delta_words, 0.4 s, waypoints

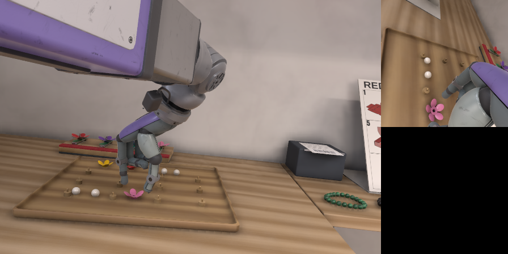R -80 187 507, 5 100 -3, -82 6 57, 22, tips 15 19 122, 15 76 123, 7 36 86, -8 32 78, -18 32 70. Base. Camera 225, 1 16 99, 100 -9 0

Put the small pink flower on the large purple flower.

R down 16 ccw 1 close 1t500500500i500500500m500500500r500500500l500500500 B500500500
